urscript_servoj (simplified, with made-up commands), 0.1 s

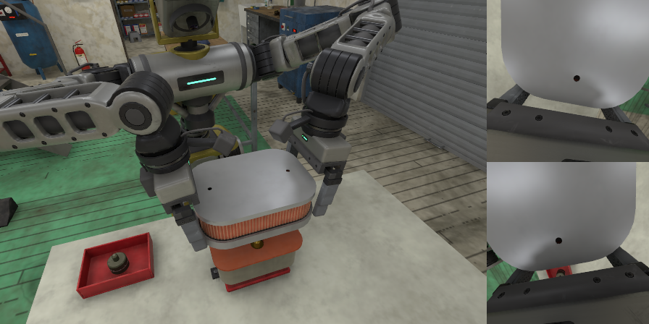R joints 103 43 -89 107 -75 89 -17, 419 -132 193, 1 14 -99, 99 -14 -1, 110. L joints 118 27 -110 93 -60 76 -39, 448 72 194, -3 -14 -99, -99 14 1, 110. Torso joints 377. Base. Camera 734 -176 521, -74 33 -59, 43 90 -3
right: servoj([1.7990, 0.7482, -1.5561, 1.8616, -1.3103, 1.5554, -0.2968])
right: rq_move(0)
left: servoj([2.0569, 0.4713, -1.9277, 1.6313, -1.0513, 1.3310, -0.6752])
left: rq_move(0)
set_torso([0.377])
set_base([0.000, 0.000, 0.0000])

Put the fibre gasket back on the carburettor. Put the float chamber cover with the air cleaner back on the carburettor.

right: servoj([1.7728, 0.7470, -1.5449, 1.8814, -1.3223, 1.4788, -0.2796])
right: rq_move(1)
left: servoj([2.0313, 0.4699, -1.9104, 1.6461, -1.0393, 1.2687, -0.6626])
set_base([0.000, 0.000, -0.0002])
